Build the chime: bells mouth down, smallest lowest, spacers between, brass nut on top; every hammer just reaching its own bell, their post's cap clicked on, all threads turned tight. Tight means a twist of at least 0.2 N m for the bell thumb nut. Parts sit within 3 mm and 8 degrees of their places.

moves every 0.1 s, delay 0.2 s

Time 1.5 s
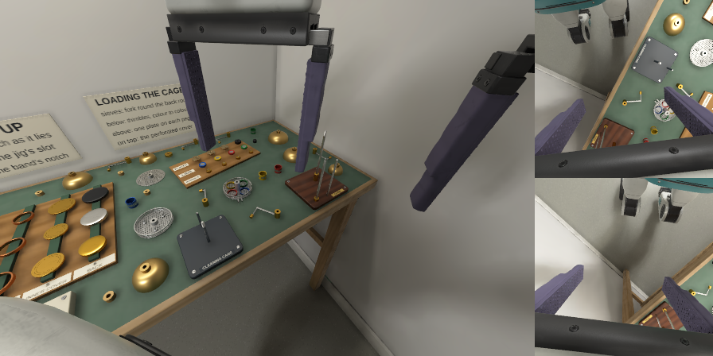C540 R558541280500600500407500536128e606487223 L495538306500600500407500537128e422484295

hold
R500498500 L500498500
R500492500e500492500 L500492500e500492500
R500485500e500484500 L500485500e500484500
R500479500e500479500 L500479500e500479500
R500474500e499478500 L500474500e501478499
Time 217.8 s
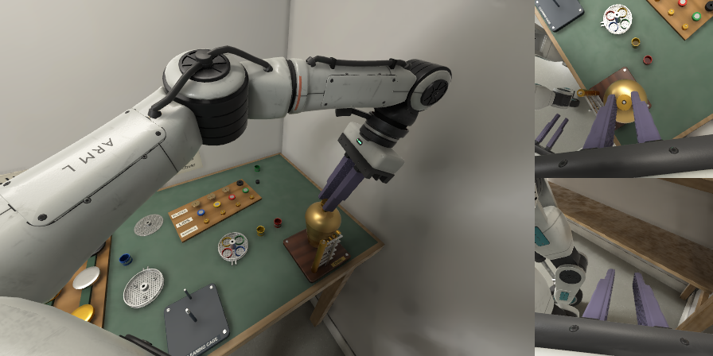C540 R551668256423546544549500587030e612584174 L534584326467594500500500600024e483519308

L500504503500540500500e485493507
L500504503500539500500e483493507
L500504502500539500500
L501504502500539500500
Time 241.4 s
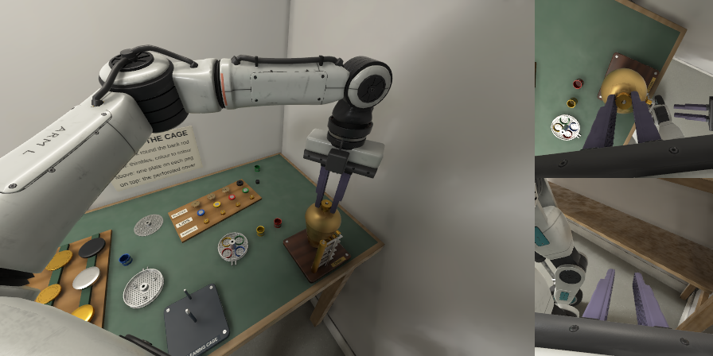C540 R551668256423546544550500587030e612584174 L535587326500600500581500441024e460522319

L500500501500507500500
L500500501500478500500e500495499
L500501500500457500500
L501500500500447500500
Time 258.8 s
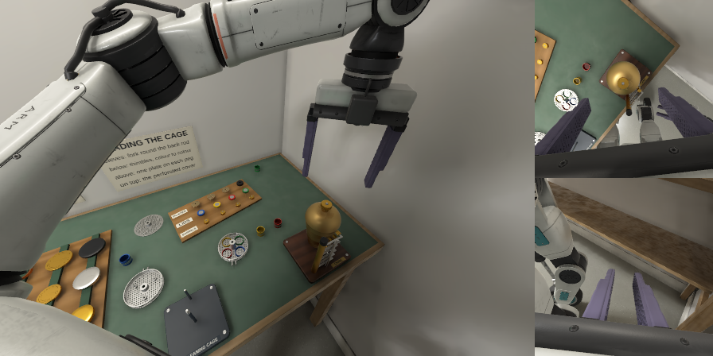C540 R551668256423546544550500587030e612584174 L535563324500600500596500472110e462511315

done
